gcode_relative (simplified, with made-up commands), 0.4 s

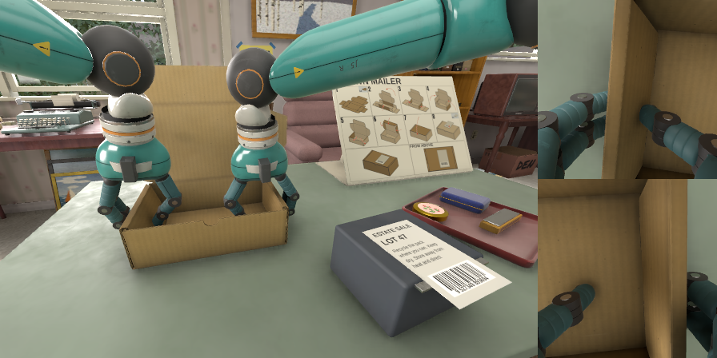R 551 -108 23, 17 -8 -98, -3 -100 7, 53, tips 0 -36 146, 12 34 147, -12 34 146. L 559 90 40, 19 11 -98, 3 -99 -10, 17, tips 0 18 145, 12 -16 145, -12 -16 146. Base. Camera 192 -24 250, 89 -24 -39, -26 -97 0

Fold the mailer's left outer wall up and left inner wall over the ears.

T1 G91 G1 X0.0 Y0.0 Z0.0 A0.0 B0.0 C0.0 S53.0
T1 M100 (thumb) 0.0 1.4 -0.6
T2 G91 G1 X-1.1 Y2.0 Z-2.5 A-16.0 B-0.7 C-3.3 S0.4
T2 M100 (thumb) 0.0 -2.9 -1.8
T2 M100 (index) 0.0 2.6 -0.8
T2 M100 (middle) 0.0 2.5 -0.7
